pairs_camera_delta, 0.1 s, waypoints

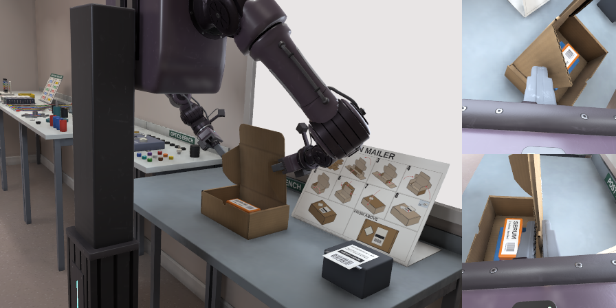R 144 41 1289, -55 22 81, 78 -23 59, 8. L -13 19 1439, 61 77 -22, -22 -9 -97, 0. Base. Camera 505, 6 -97 -22

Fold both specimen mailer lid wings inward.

R: position x=-7 y=+3 z=-3 rotation rx=+2.2 ry=+1.1 rz=-3.3 grip=-7 | L: position x=+2 y=+8 z=-15 rotation rx=-0.1 ry=-0.8 rz=-0.3 | base forward=+0 left=+0 turn_left=+0.0
